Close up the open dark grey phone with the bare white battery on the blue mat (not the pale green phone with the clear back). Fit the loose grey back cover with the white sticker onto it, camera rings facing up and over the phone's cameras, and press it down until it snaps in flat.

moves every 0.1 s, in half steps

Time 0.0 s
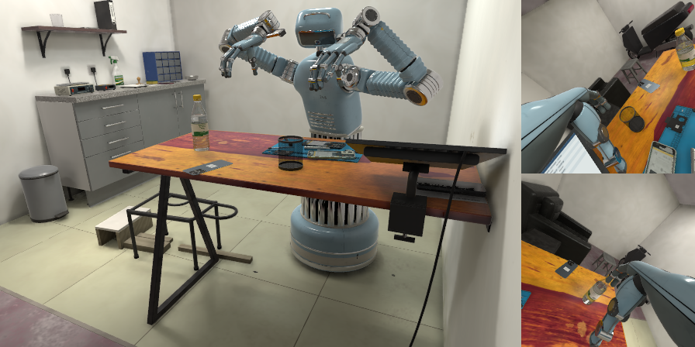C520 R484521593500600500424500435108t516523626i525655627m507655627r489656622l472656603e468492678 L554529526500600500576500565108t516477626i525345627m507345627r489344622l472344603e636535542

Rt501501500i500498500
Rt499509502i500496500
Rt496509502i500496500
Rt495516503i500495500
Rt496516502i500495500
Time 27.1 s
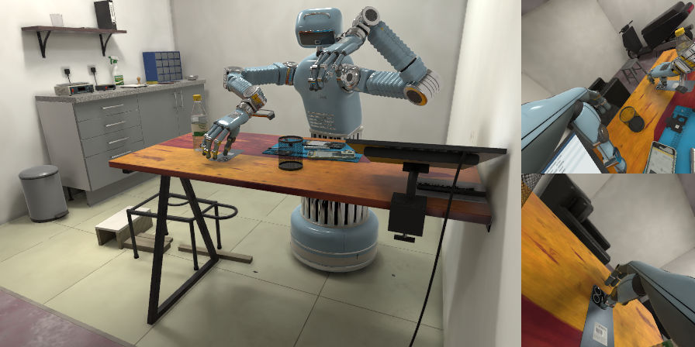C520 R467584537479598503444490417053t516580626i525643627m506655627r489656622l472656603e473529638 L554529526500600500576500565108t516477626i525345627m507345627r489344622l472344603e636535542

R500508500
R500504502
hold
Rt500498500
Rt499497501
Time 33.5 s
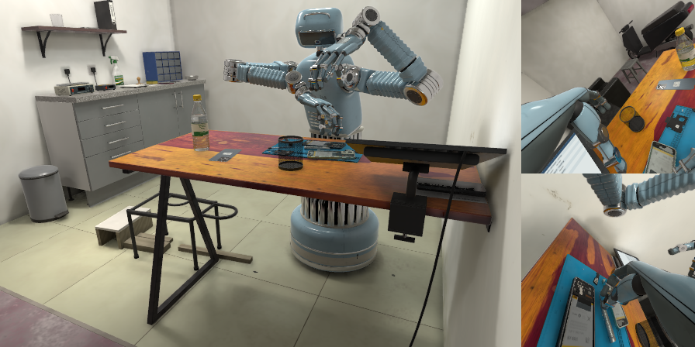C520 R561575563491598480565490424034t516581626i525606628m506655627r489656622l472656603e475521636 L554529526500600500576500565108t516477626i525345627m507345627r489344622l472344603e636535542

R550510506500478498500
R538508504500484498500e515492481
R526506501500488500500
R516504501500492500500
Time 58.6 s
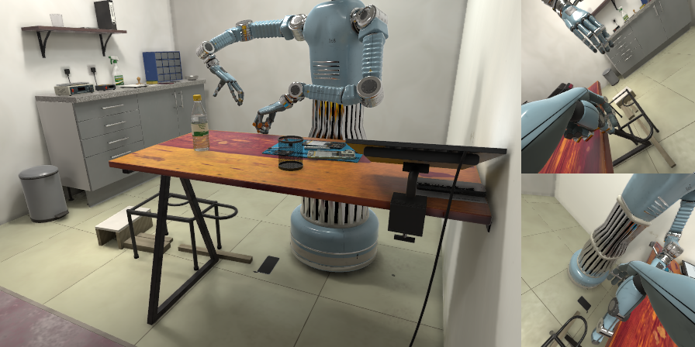C520 R459555685467594509591534476108t513529628i526665623m507663625r487666619l470653605e485475735 L505588633500600501592500461000t516416625i526407627m507406627r491437565l479438556e605542581

Rt498517502i500505498m500504500r499506497l499503498
Rt500516501i500504499m500504500r499505498
Rt501516500m500504500r500504498
Rt502516500m499504500r500504499l499503497
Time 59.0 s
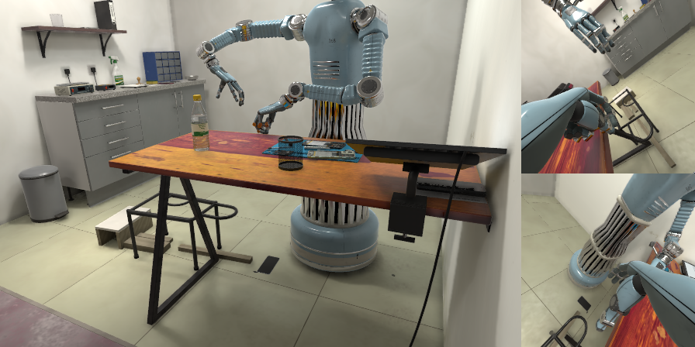C520 R459555685467594509591534476107t511546630i526671621m507668625r486672616l469656603e485475735 L505588633500600501592500461000t516416625i526407627m507406627r491437565l479438556e605542581

Rt502515500m499504500r500503499l499504497
Rt502514499m500504500r500503499l499504496
Rt502516498r500503499l499504496
Rt502516497r500503499
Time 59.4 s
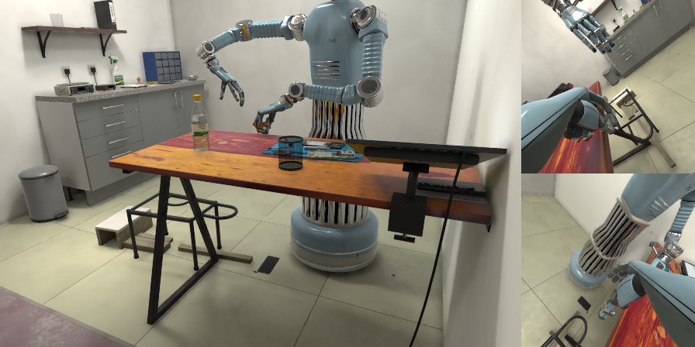C520 R459555685467594508591534476092t514564629i526671621m506673625r486676614l468659600e485475735 L505588633500600501592500461000t516416625i526407627m507406627r491437565l479438556e605542581

Rt503516497r500503499l499503497 L500498500t500498499i499501500
Rt503515496r500503499l499503497 L502488498500496502500t500504501i501495500m500495500r500500501l501501501
Rt503515495r500503498 L502476496502490504500t500513503i501485501m500487501r500500503l500500502
Rt503515494r500503498l499502497 L504464490504486506500t500520503i501482501m500480501r500501505l500499503
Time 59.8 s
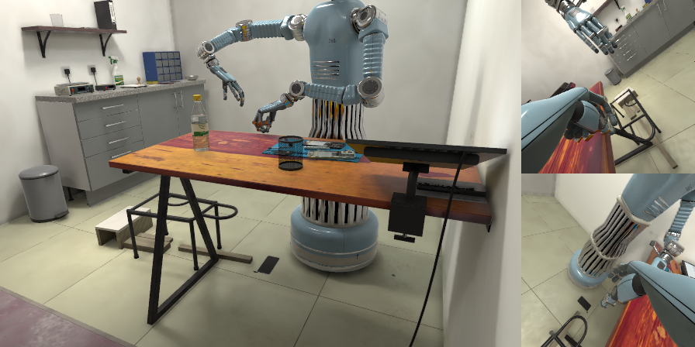C520 R459555685467594509591534476071t517586624i526671621m506674625r486681612l467663596e485475735 L506585633499600501593501464003t516420626i527401628m507401627r491438566l479439557e607543582

Rt503513494r500503498l499502497 L507452482502480508500t500518502i500482500m500481500l500499503
L511440471502474510500i499489499r500500503
Rt501505497l499503497 L516428461503472512500r500499502l501500502
Rl499503497 L521426447501470514500
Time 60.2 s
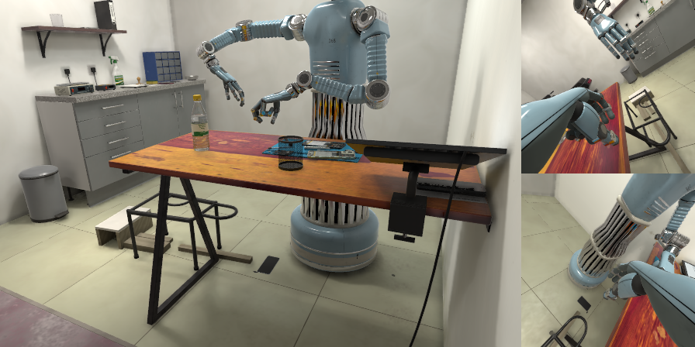C520 R459555685467594508591534476058t520599618i526671621m506674625r486684611l467662597e485475735 L507572627491600503598509482039t516439629i526383627m507383627r491438570l479438561e614546585

L523426437501468514500t501499499l501501501
Rt500503498l498503497 L523430429499470512500t501499498l501501501
Rt501505497l498503496 L526432423499472512500
Rt501505496l499503496 L528436419497474512500l501501501
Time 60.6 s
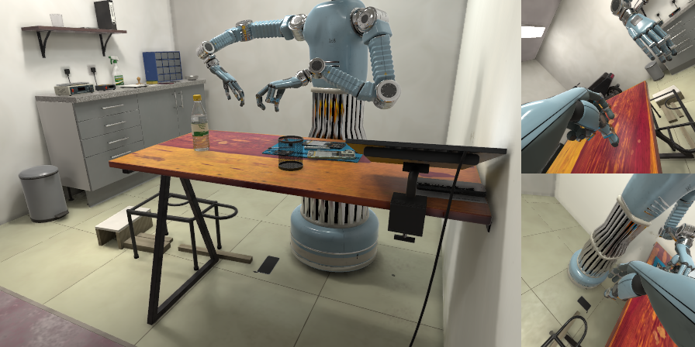C520 R459555685467594508591534476054t520602616i526671621m506674625r486684611l466665593e485475735 L512556612481598500598519504040t516439628i526383627m507382627r491437571l479439562e624546586

Rl499503496 L528440415498474510500
Rt501502498 L528444413498476510500
Rt501502498l499503496 L528446413498476510500
Rl499503496 L528450411498478508500
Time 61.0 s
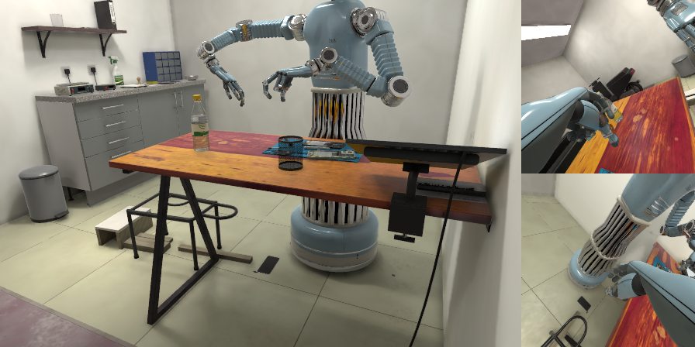C520 R459555685467594508591534476051t522606613i526671621m506674625r486684611l465666592e485475735 L517545595474596495595526519040t516439627i526383627m507382627r491437572l480439562e631543583

Rl499503496 L528452409496480508500e531472473
L528454409496480508500e533470474
L530456409496480508500e533472478
L530458409496480508500e531472479
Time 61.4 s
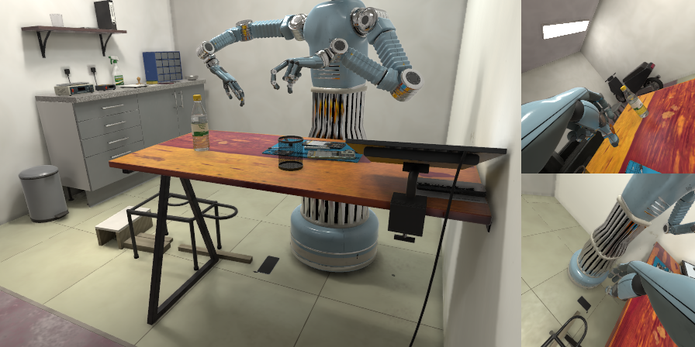C520 R459555685467594508591534476049t522607611i526671621m506674625r486684611l465668590e485475735 L524533573469594488588533534040t516439627i526383627m507382627r491437572l480439562e638536577

L529458407496482508500e529472481
L529460407496482508500e527472483
Rl500501499 L531462407496482506500e525472485
L531462407496484506500
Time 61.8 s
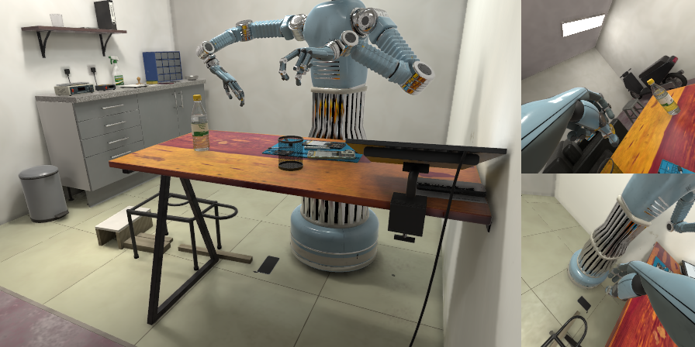C520 R459555685467594508591534476049t522607611i526671621m506674625r486684611l465668590e485475735 L530525552466592482581538545040t516439627i526383627m507382627r491437572l480439562e645529573

L531462407496484506500
Rl500500501 L531464405496484506500
L529466405494484506500
L529468405494484506500
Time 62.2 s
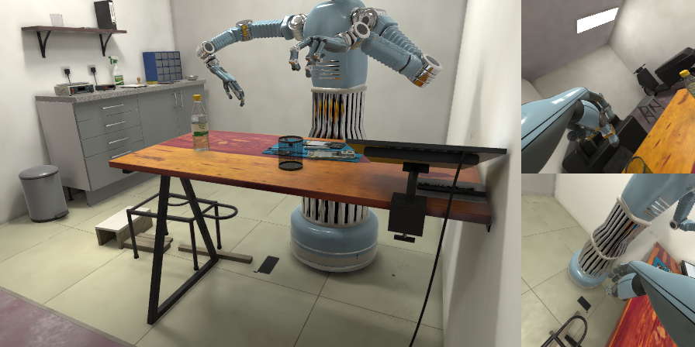C520 R459555685467594508591534476049t522607611i526671621m506674625r486684611l465668589e485475735 L535517534465590476574543552040t516439627i526383627m507382627r491437572l480439562e649523570

Rl500501499 L531468405496484506500
L531468405496484504500
L529468407496486504500
Rl500500501 L526472419496488504500
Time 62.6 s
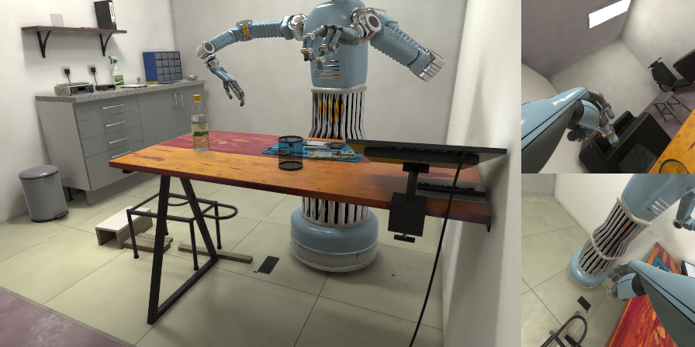C520 R459555685467594508591534476049t522607611i526671621m506674625r486684611l465669589e485475735 L542509510465588469566547559040t516439627i526383627m507382627r491437572l480439562e650518566

L523478433496490504500
L516484451496492504500
Rl500501499 L510488464496494502500
L505494482498496500500
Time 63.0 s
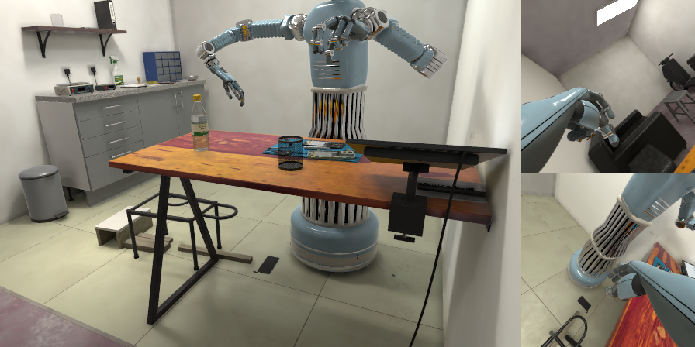C520 R459555685467594509591534476049t522607611i526671621m506674625r486684611l465667591e485475735 L546506498465587465561550561040t516439627i526383627m507382627r491437572l480439562e649515564

hold
hold
hold
R508510502500502500500l500500501
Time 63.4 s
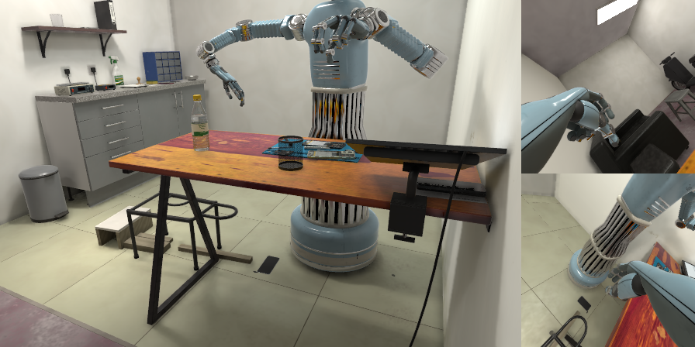C520 R459555685467594509591534476049t522607611i526671621m506674625r486684611l465668589e485475735 L546505497465587464561550562040t516439627i526383627m507382627r491437572l480439562e649515564

R520524505500504498500
R530540505500508498500
R536552506498510498500l500501499
R544568506498510496500
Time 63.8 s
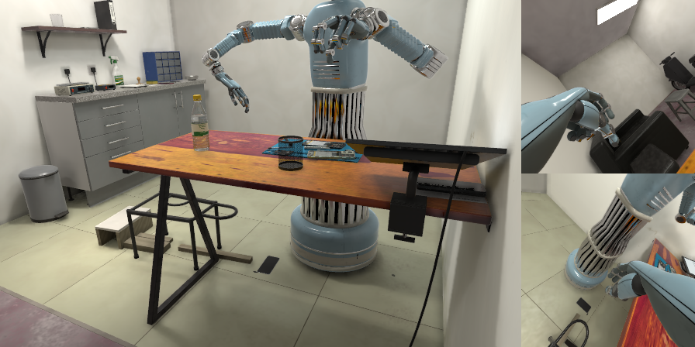C520 R466565686469594510590533470049t522607611i526671621m506674625r486684611l465668590e486477738 L546505497465587464561550562040t516439627i526383627m507382627r491437572l480439562e649515564

R548582506498512496500
R546590502498512496500
R544592500498512496500l500500501
R542594498498510498500
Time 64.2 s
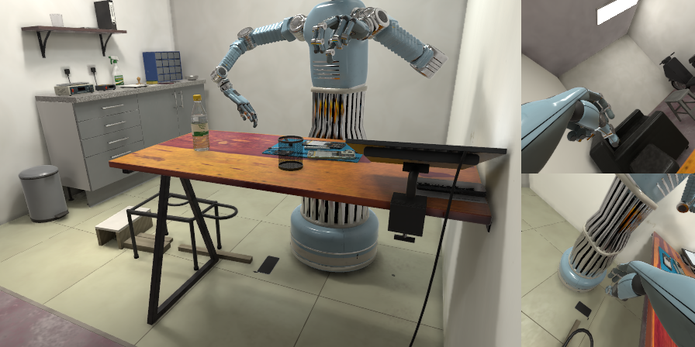C520 R476586686473595512588530462049t522607611i526671621m506674625r486684611l465668590e487486739 L546505497465587464561550562040t516439627i526383627m507382627r491437572l480439562e649515564

R536594496498510498500
R534594494498510498500l500501499
R532594492498508498500
R530594491498508498500
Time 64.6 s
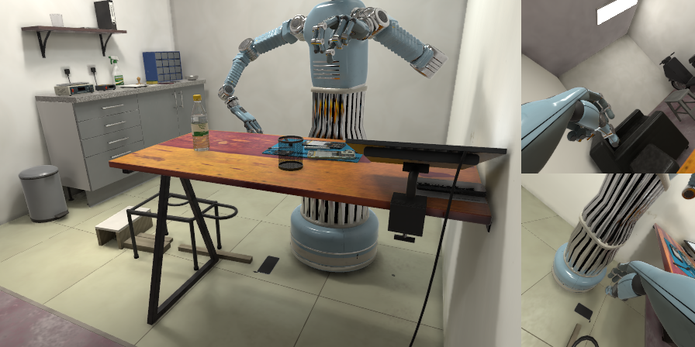C520 R482604685475596513586528456049t522607611i526671621m506674625r486684611l465668590e489499736 L546505497465587464561550562040t516439627i526383627m507382627r491437572l480439562e649515564

R531596489498510498500
R529598489498508498500
R527596487498508500500l500500501
R525596487498508500500
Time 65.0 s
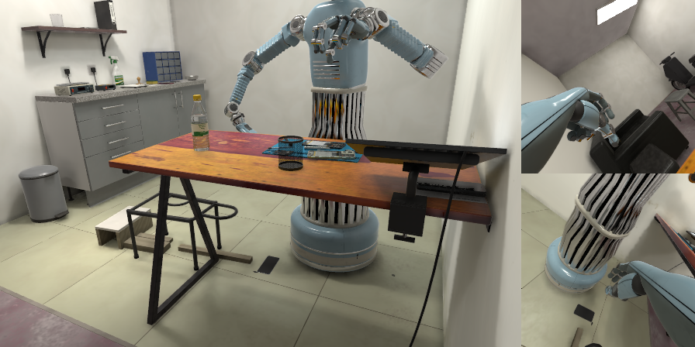C520 R489626682478597514583526450049t522607611i526671621m506674625r486684611l465668589e493516729 L546505497465587464561550562040t516439627i526383627m507382627r491437572l480439562e649515564

R523594487498508500500
R519584489498506500500l499501499
R515570489500504500500
R510552492500504500500
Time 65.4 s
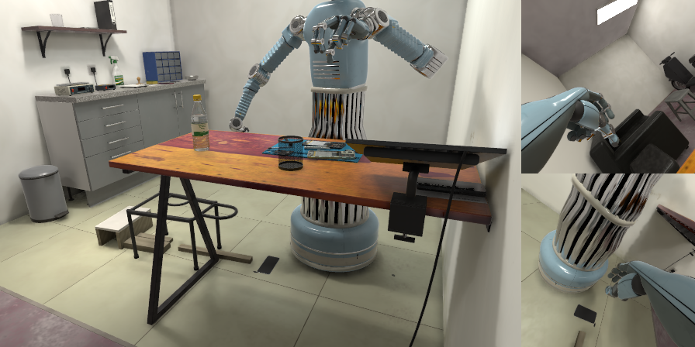C520 R494646679480597514580524446049t522607611i526671621m506674625r486684611l464668589e500531718 L546505497465587464561550562040t516439627i526383627m507382627r491437572l480439562e649515564

R506534494
R504518498l501500500
hold
hold
hold
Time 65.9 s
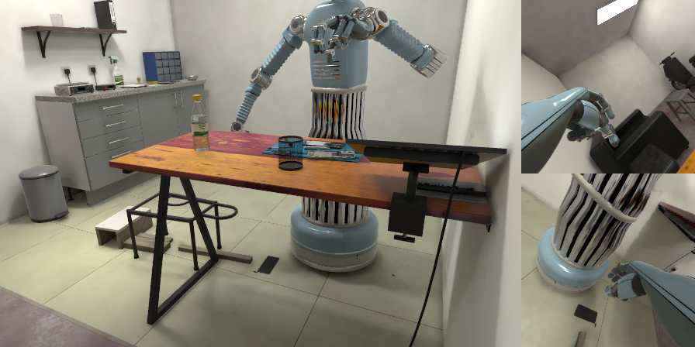C520 R494649679480597514580524445049t522607611i526671621m506674625r486684611l465668589e503535713 L546505497465587464561550562040t516439627i526383627m507382627r491437572l480439562e649515564

hold
hold
R498500500
R496500500
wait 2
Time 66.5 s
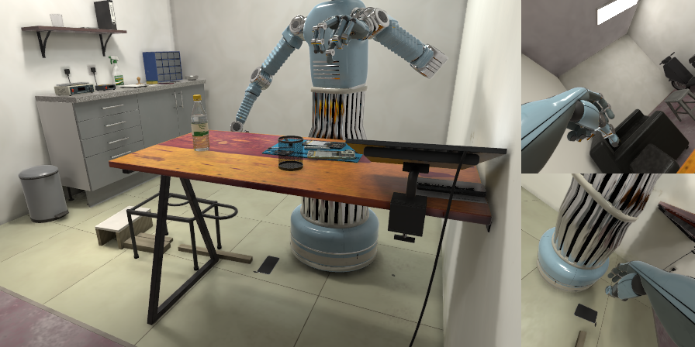C520 R494650679480597514580524445049t522607611i526671621m506674625r486684611l465668589e503535713 L546505497465587464561550562040t516439627i526383627m507382627r491437572l480439562e649516564

hold
R502502500 L500498500
R502504500
R500506500e498506502 L502498500e504498496
R500510500e496508506 Le504500494
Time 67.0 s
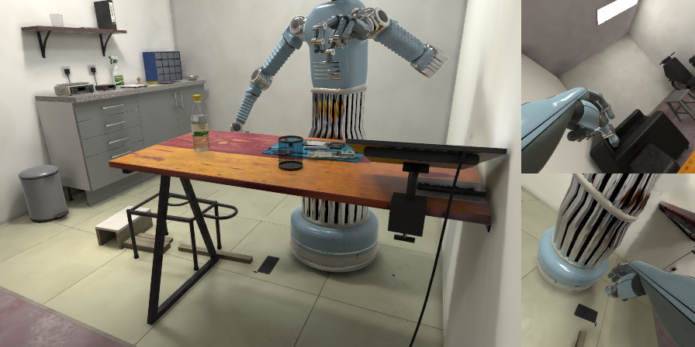C520 R494650679480597514580524445049t522607611i526671621m506674625r486684611l465668589e503536713 L546505497465587464561550562040t516439627i526383627m507382627r491437572l480439562e649515564

R500514500e496512506 Le500504494
R500516500e496514504 Le498506492
R500518502e496518504 Le500506492
R500522502e496520504 Le498508490
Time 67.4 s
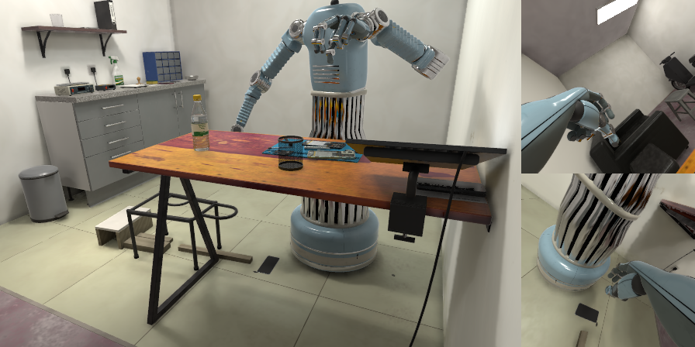C520 R494654679480597514580524445049t522607611i526671621m506674625r486684611l465668589e502539713 L546505497465587464561550562040t516439627i526383627m507382627r491437572l480439562e649517562

R500526502e496524504 L500496500e499510488
R500528500e494526504 Le499510488
R500530500e494528504 Le499510488
R500534500e494530504 Le499512486
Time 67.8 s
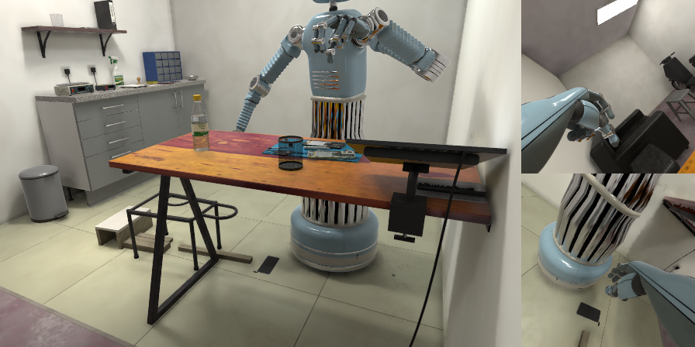C520 R494661679480597514580524445049t522607611i526671621m506674625r486684611l465668589e501545714 L546505497465587464561550562040t516439627i526383627m507382627r491437572l480439562e649519560

R502536500e492534506 Le499512486
R502538502e492534506 Le499512486
R500538502e492536504 L500496502e497514486
R500540500e492538502 Le497514486
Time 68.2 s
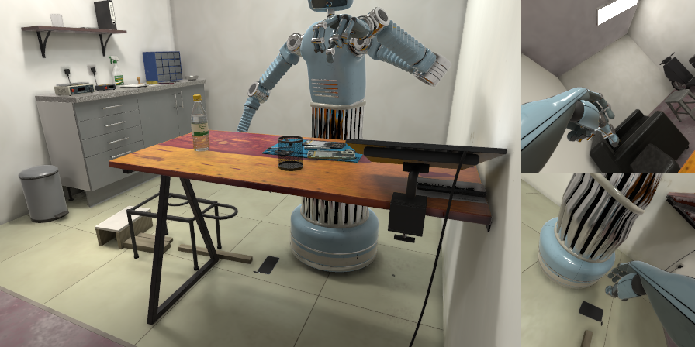C520 R494670679480597514580524445049t522607611i526671621m506674625r486684611l465668589e499553715 L546505497465587464561550562040t516439627i526383627m507382627r491437572l480439562e648522556

R500542500500502500500e492540500 Le497514486
R500544500e494542498 Le497512486
R500544500e494542498 Le497512486
R500544500e494542498 Le497514488
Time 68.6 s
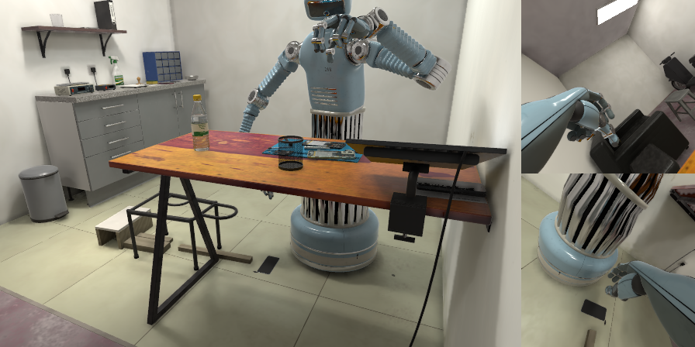C520 R494680680481597514580524445049t522607611i526671621m506674625r486684611l465668589e498562714 L546505497465587464561550562040t516439627i526383627m507382627r491437572l480439562e647525553

R500540500e492538502 Le495514488
R500536500e490536504 Le495514488
R500536500e490534504 Le495514488
R500536500e490536504 Le495514488
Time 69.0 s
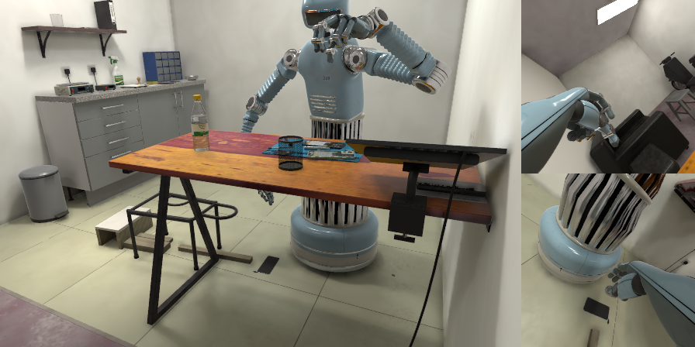C520 R494688679480597514580524445049t522607611i526671621m506674625r486684611l465668589e496570715 L546505497465587464561550562040t516439627i526383627m507382627r491437572l480439562e646528551

R500538502e490536504 Le493516488
R500538502e490536504 Le493516488
R500538500e490536504 Le491516488
R500538500e490538502 Le491518488
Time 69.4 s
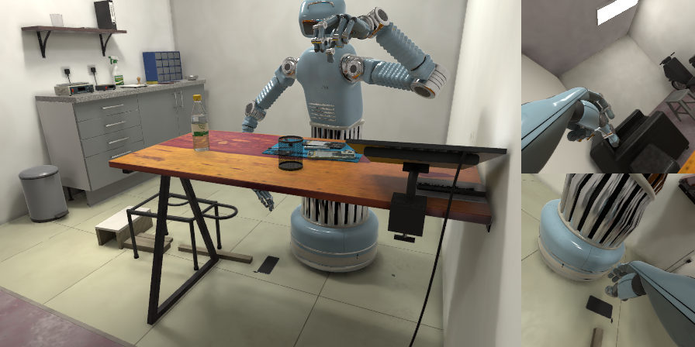C520 R494697680480597514580524445049t522607611i526671621m506674625r486684611l465668589e494578715 L546505497465587464561550562040t516439627i526383627m507382627r491437572l480439562e644531548

R500538500e490536502 Le490518490
R500538500e490536502 Le490516490
R500536500e490536504 L500500500e488518489
R500534500e488534503 L500502500e488518489
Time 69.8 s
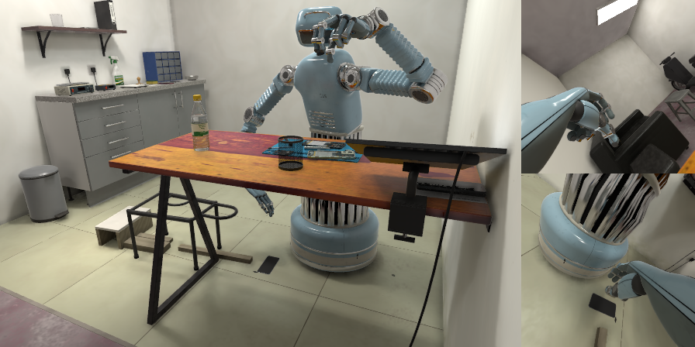C520 R494705680480597514580524445049t522607611i526671621m506674625r486684611l465668589e492586716 L546505497465587464561550562040t516439627i526383627m507382627r491437572l480439562e642534545

R500534500e488532503 Le486518489
R500532500e488530505 Le486516489
R500528498e486528507 Le486516489
R498524500e486524505 Le486514489
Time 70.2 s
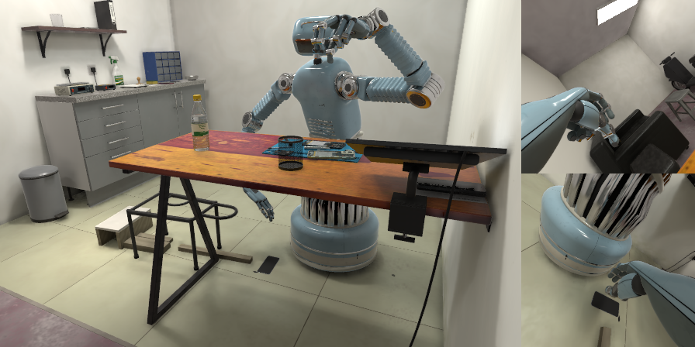C520 R494712679480597514580524445049t522607611i526671621m506674625r486684611l465668589e489592717 L546505497465587464561550562040t516439627i526383627m507382627r491437572l480439562e639538543

R498522500e490522502 Le490512492
R498520500e494520500 L500500500e492508496
R500516498e496516500 Le494508496
R500514498e496512498 L500502500
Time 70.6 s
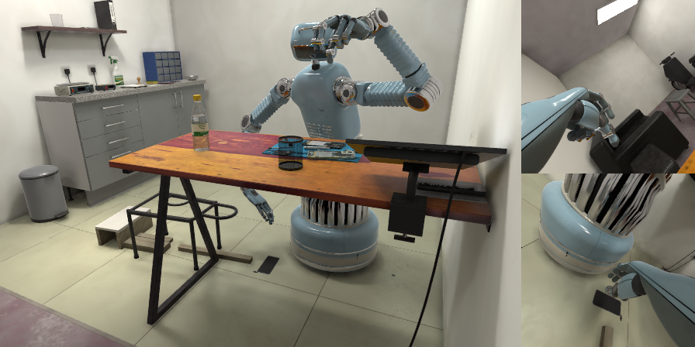C520 R494716679480597514580524445049t522607611i526671621m506674625r486684611l465668589e487596717 L546505497465587464561550562040t516439627i526383627m507382627r491437572l480439562e637540541

R500510500e498510498
R500508500e500508500 L500502500
Re500504500
hold
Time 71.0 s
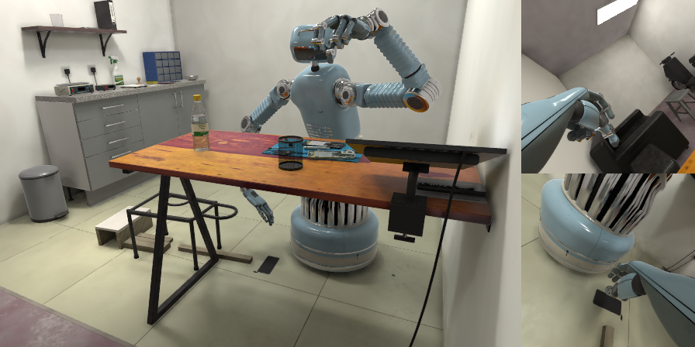C520 R494717679480597514580524445049t522607611i526671621m506674625r486684611l465668589e487598717 L546505497465587464561550562040t516439627i526383627m507382627r491437572l480439562e636541541

hold
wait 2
R502502502 L500498500
R502508502e498508500 Le496502498
R502516502e494514498 L502498502e492508496
